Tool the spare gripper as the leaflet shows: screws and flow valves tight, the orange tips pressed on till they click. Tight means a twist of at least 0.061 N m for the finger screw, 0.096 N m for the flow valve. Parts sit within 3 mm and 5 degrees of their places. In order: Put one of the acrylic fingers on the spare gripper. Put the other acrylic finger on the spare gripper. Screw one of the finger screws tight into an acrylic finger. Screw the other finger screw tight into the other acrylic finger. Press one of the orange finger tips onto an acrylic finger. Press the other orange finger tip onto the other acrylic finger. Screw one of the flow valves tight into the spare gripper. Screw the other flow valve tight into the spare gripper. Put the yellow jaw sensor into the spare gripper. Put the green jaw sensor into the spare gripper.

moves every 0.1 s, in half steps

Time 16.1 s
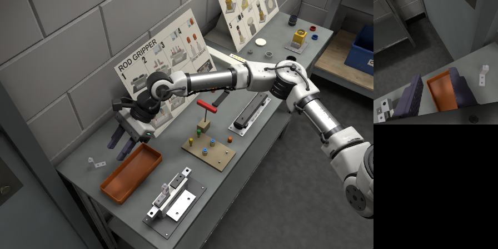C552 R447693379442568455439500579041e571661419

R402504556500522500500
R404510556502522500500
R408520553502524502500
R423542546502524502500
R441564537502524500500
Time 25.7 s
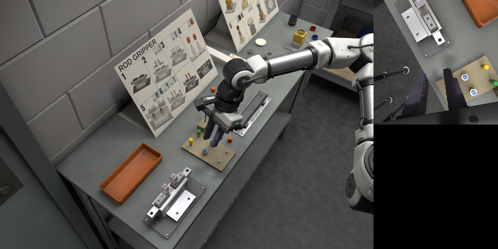C552 R519698391476595478442503581025e622641422

R547562540522518474500e500510504
R536578529518516477500e486508505
R521588518515514481500
R511592507511510485500
R506590502509508487500
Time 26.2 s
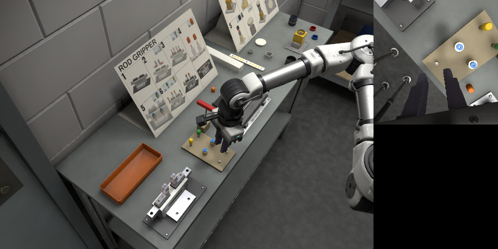C552 R528718398493600495454501589025e618643423

R504584502509508487500
R502564502507508491500
R500540500504504496500
R500518500502502498500
R500506500
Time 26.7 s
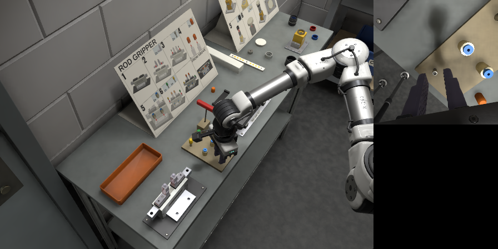C552 R529733399500600500459500591025e610647425

hold
hold
R500504500500500500496
R500508500
R500514498
R502518498
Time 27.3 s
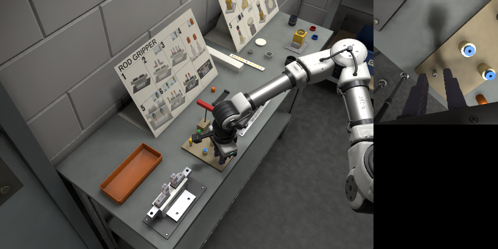C552 R528734399500600500459500591021e610648425

R502516498
R500510500
R500504500
hold
R500500500498500500480
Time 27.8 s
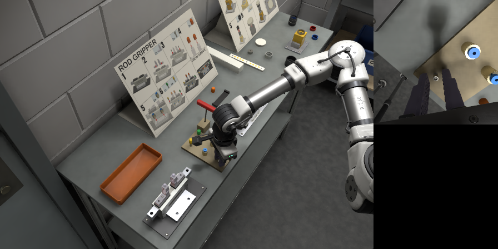C552 R529737399500600500459500591021e609649425

hold
hold
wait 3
R500502500
hold
hold
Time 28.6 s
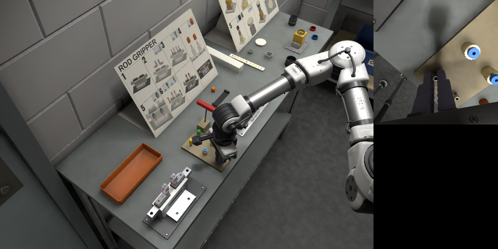C552 R529737399500600500459500591007e609649425

R500488500
R500470500
R500442500500502500500
R500418500500504500500
R500400500500504500500e519472490
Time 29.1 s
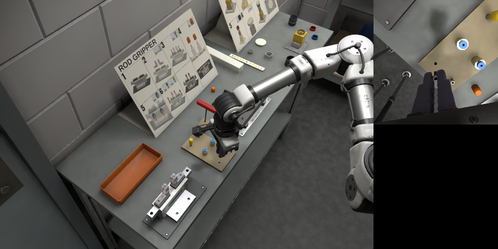C552 R529723398500600500461500592007e612643424

R500392500500506500500e515486493
R494390494500506498500e504496498
R483394483500506498500e482496499
R461410465500506500500e451482494
R442430446500508500500e425486494
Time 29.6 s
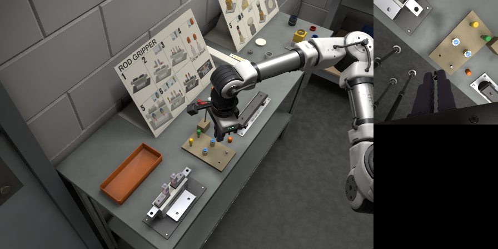C552 R525698395500600500465500594007e610640422

R429458433500508500500e401502494
R422482426500508500500e393500486
R418496422500506500500e392492476
R418498420500506500500e395490468
R418500422500506500500e397494462
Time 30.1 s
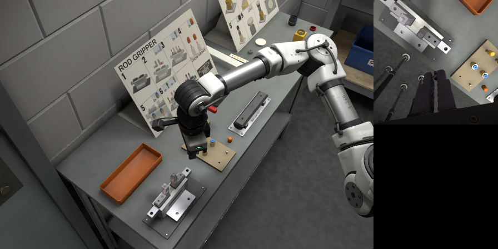C552 R502692373501600500472500596007e583638418

R418502422500506502500
R420504422500506502500
R424510426500508502500
R437534441500508502500
R455562457500508502500
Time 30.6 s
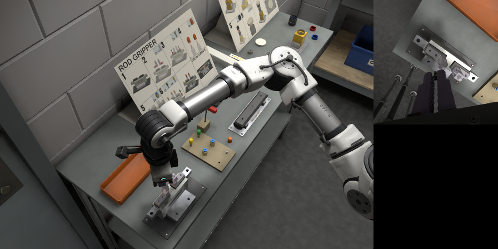C552 R484695356500600500478500597007e559639405

R476580478500508500500
R491580493500508500500
R500562500500506502500
R502542502500504502500
R500520500
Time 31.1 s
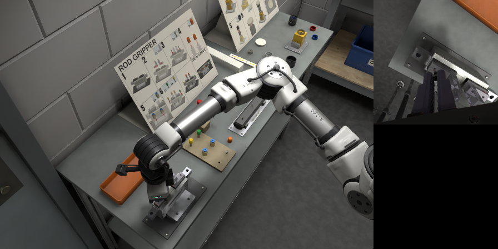C552 R481713354500600501484499599007e554646404

R500506500
hold
hold
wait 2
R498504498
R498508498498500498500
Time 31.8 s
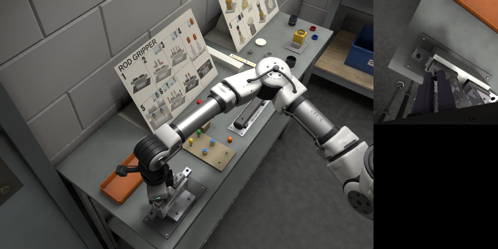C552 R480714353500600500484500599007e554647404

R498510498
R500510500
R500510500
R502512500
R500512500
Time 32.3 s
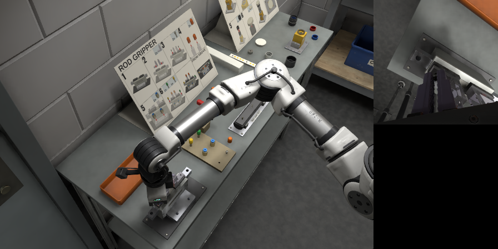C552 R480717353501600499484501599007e553648405

R500512500
hold
hold
R500504500500534500500
R500504500500572500500
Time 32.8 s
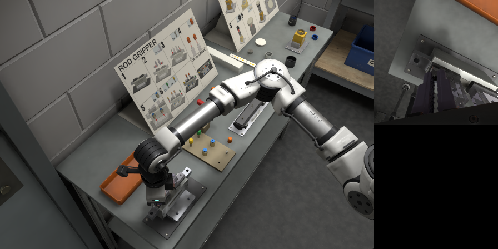C552 R480717353500600500500500600007e553648405

R500504500500594500500
R500504500500598500510
R500504500502572500503
R500504500502540500500
R500504500500516500500
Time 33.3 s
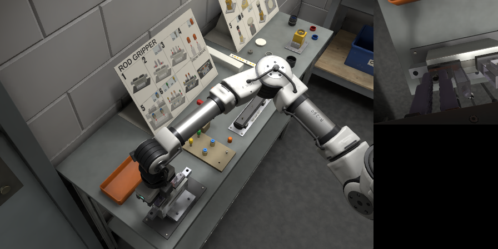C552 R480718353500600500558500581017e553644403

hold
hold
hold
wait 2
R515498491
R525498484
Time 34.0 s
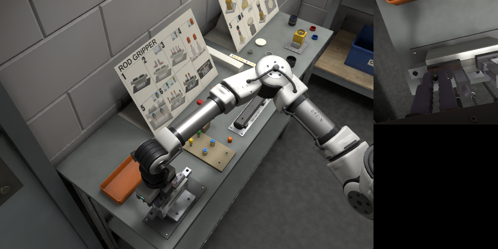C552 R481718353500600500558500581010e554644404

R512498501
R488500525
R468500527
R458502525502502500500
R482502497
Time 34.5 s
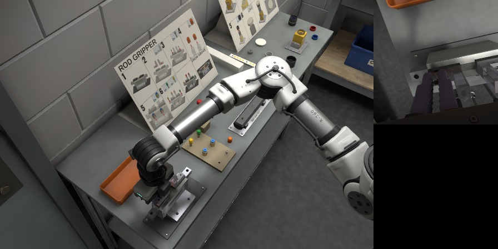C552 R478718355501600499558500581010e553645403

R508500473
R530498472
R536498479
R516498505
R492500527
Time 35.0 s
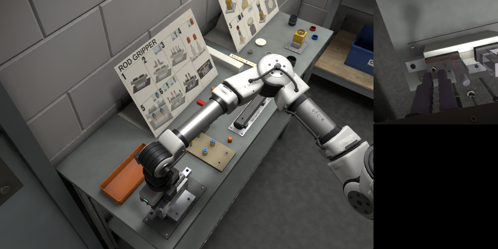C552 R483717352500600500558500581010e554643404

R470502526
R462502521
R484500497
R510500473
R530498472
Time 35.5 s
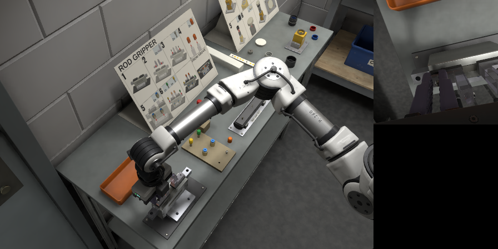C552 R479718354501600500559499581012e552645403

R535498481
R518498505
R492500527
R470502526
R460502523
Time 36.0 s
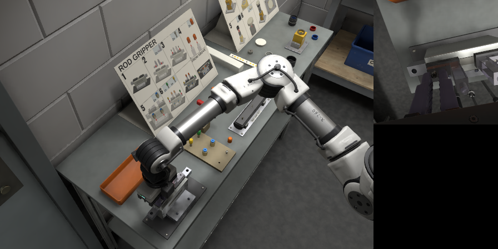C552 R480717354500600499558501582011e554644404

R482502497
R508500473
R530498472
R536498479
R518498505
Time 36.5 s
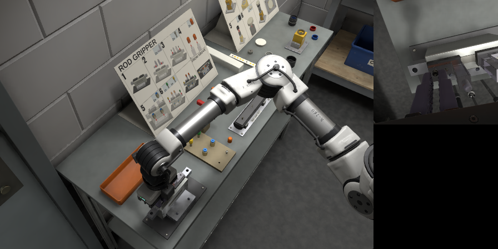C552 R482718352500600500559500581010e554643403

R492500527
R470500526
R460502523
R482502497
R508500473
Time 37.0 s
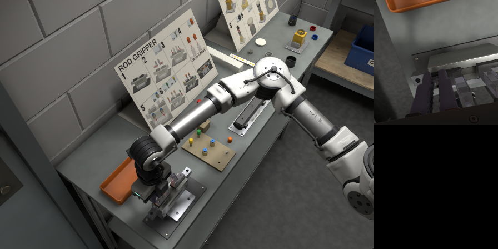C552 R478718355501600499558500581010e552645403

R530498472
R536498479
R518498505
R492500527
R470500526
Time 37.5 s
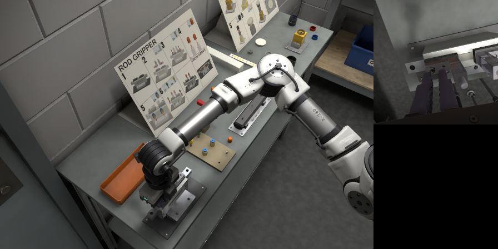C552 R482717353501600499558500582011e554644404

R462502521
R482502497
R508500473
R530500472
R537498481
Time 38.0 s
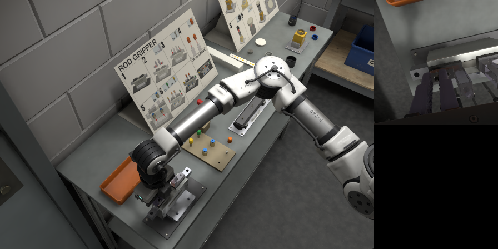C552 R480718353501600500559499581012e553644403

R516498505
R492500527
R470502526
R458502525
R481502510
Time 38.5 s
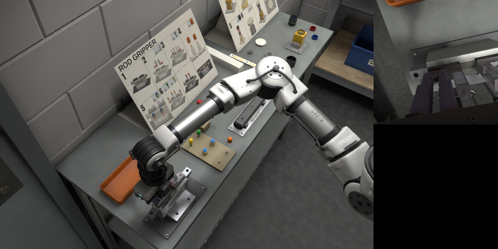C552 R478718355501600498558501581010e553645403

R513500489
R519498484
hold
R500500500
hold
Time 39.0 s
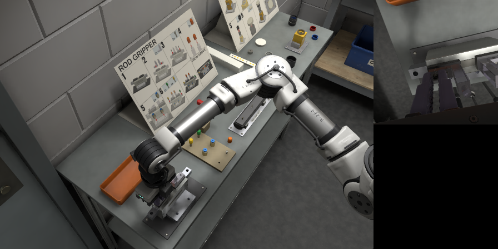C552 R480718354501600500558500581010e553644403

R500500500500500500490
hold
R500502500
hold
hold
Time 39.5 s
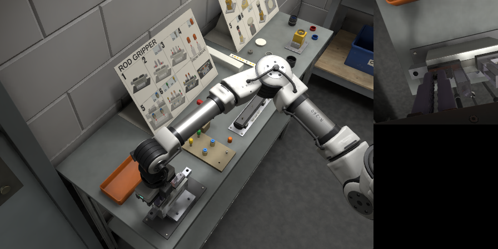C552 R480717353500600500558500581007e553644403

hold
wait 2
R500502500500516500500
R500502500500534500500
R500502500500554500500
R500502500500568500500
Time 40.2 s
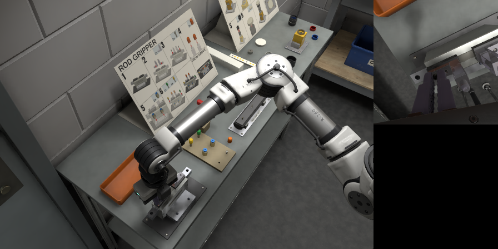C552 R480718353500600499579500561007e553643403

R500500500502576500500
R500500500502574500500e498512504
R500500500500562500500
R500500500498546500510
R500500500500526500507
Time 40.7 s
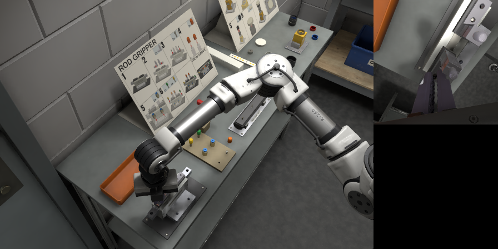C552 R480718353500600500599500511007e553643403

hold
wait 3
R500500500
hold
hold
R500500500500476500500
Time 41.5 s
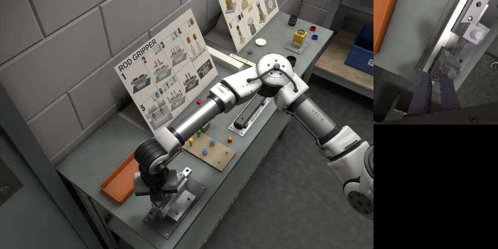C552 R480718353500600500600500509014e553642403

R500500500500452500500
R500500500500438500500
R500500500500436500487
R500500500500452500500
R500500500500474500500
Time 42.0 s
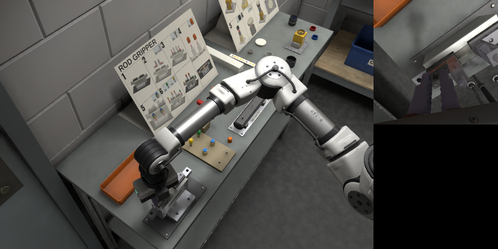C552 R480718353500600500584500554010e553645404

R500500500500490500500
hold
hold
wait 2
R500500500500516500500
R500500500500536500500
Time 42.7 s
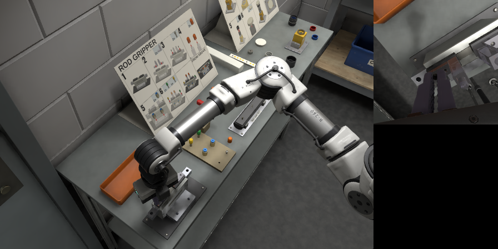C552 R480718353500600500584500555007e553645404

R500500500500560500500
R500500500500572500500
R502500500500566500500e500492496
R500500500500548500510
R500500500500526498506
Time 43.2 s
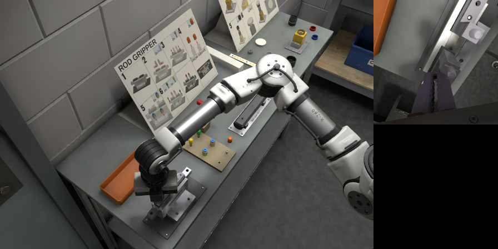C552 R480718353500600500600500505007e553642403

R500500500500510498500
hold
hold
hold
hold
hold
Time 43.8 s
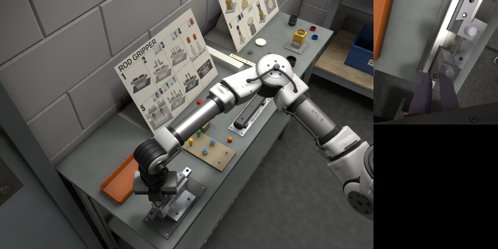C552 R480718353501600500600499500013e553642402

R500486500
R500470500
R500442502e509500507
R504420506500496500500e513496509
R520418521500486500500e528496520
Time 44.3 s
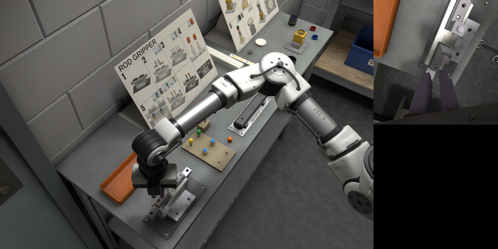C552 R481706354501600500600499501013e555641403

R539428539500476500511e545502535
R554458556500468500500e560508546
R563484565500462500500e570510549
R568498569500460500500e578514548
R570500571500460500500e584516546
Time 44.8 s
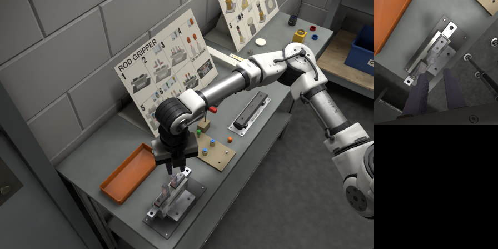C552 R495696368500600500595500530024e571643415

R572500575500462500500
R576500576500464498500
R578500578500466498500
R578500580500468500500
R579502582500470500500
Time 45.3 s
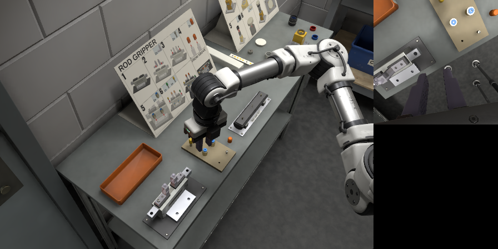C552 R515696388500600500580501560024e597647424

R576506580500472498500e597530515
R572520575502472498500e589536509
R565538567502472500500e583544506
R550560550500472500500
R533578532500472498500
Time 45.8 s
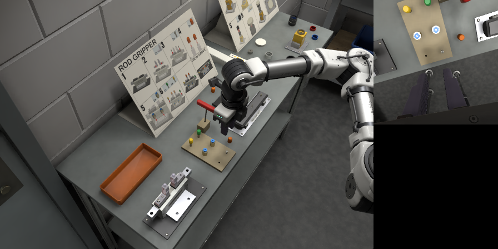C552 R532702405499600500564501577024e620658426

R515588517500474498500
R506590506500478500500
R502588500500480500500
R502582500500482500500
R500564500500486500500
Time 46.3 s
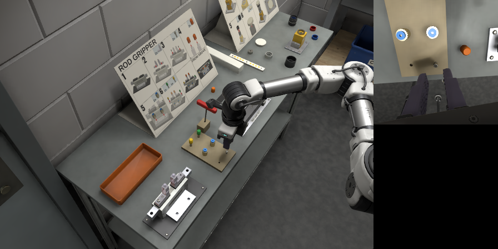C552 R536727408501600499544501590024e623670427

R500542500502490502500
R500518500
R500504500500498500500
hold
hold
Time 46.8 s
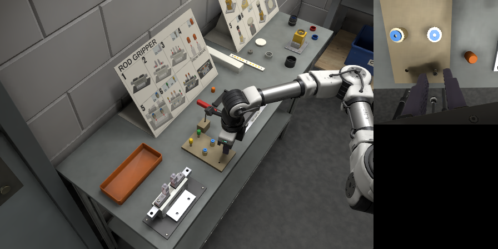C552 R536733408500600500540500592024e623672427

R500504500500502500497
R500508500
R500514498
R500518498
R500516498
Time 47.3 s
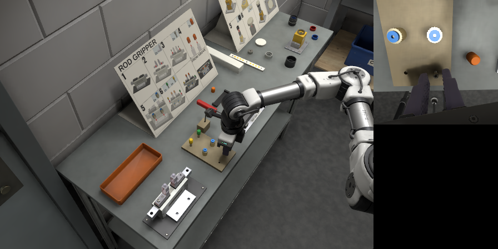C552 R536736408500600500541500591021e623673426

R500510500
hold
R500502500
R500500500500500500480
hold
R500500500
hold
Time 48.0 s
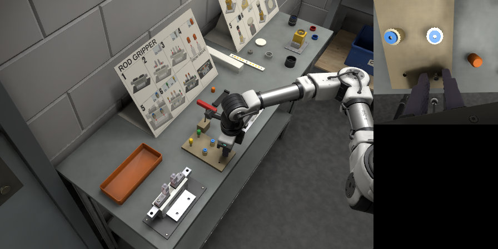C552 R536737408500600500541500591020e623674426

hold
hold
hold
hold
R500488500
R500470500500498500500
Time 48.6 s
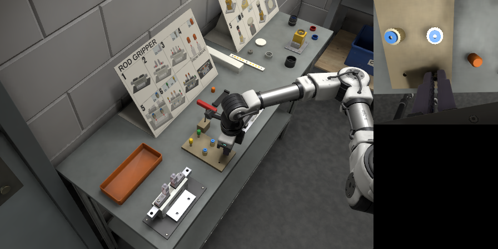C552 R536737408500600500541500591007e623674426

R500442498500496500500e496476500
R494420494500492500500e488470501
R472420476500484500500e462464505
R446434454500476500500
R427454437500470498500
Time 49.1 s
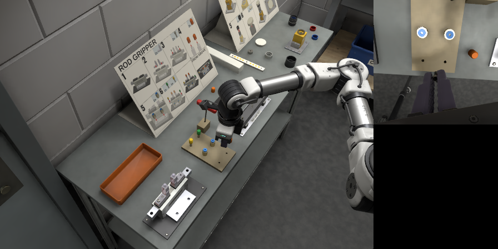C552 R532720405500600500532500595007e616666427

R419468432500468500500
R416474428500468500500
R414474426500468500500
R414476426500466500500
R418478430498468502500
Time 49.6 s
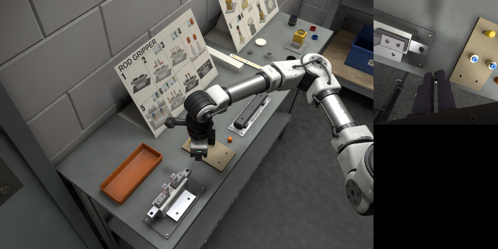C552 R507711384501600500500500600007e587660424

R431492441498472502500
R448506456500480502500e438510477
R472520476500488502500
R489526493
R500518500500500500500
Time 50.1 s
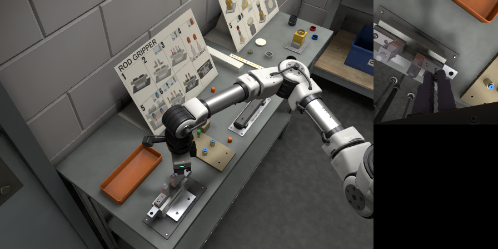C552 R496713375500600500484500599007e573662420

hold
hold
hold
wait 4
R500500502
hold
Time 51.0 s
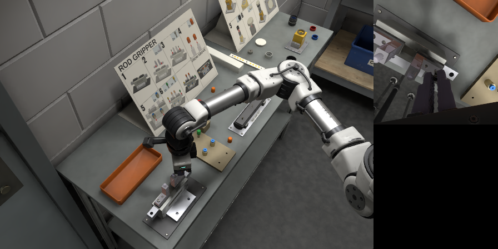C552 R496713375501600500484500599007e573662420

hold
hold
R500504498
R500508498
R500510500
R500508500
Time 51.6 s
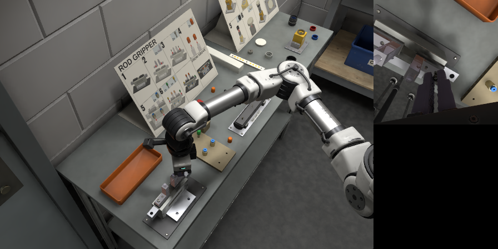C552 R496715375501600500484500599007e573663420

R500510500
R500512500
R500512500
R500510500
hold
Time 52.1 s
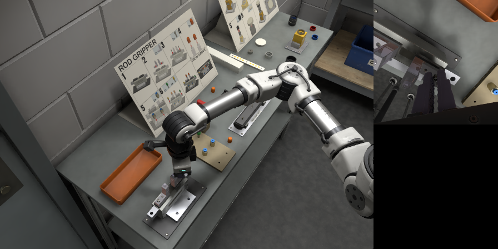C552 R496717375501600500484500599007e573664420

hold
R500504500500534500500
R500504500500570500500
R500504500500594500500
R500504500500598500510
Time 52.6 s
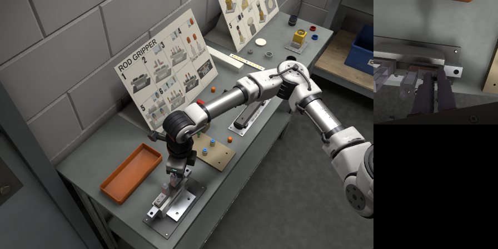C552 R496717375500600500526500597007e573663420

R500502500500572500503
R500502500500540500500
R500502500500516500500
hold
hold
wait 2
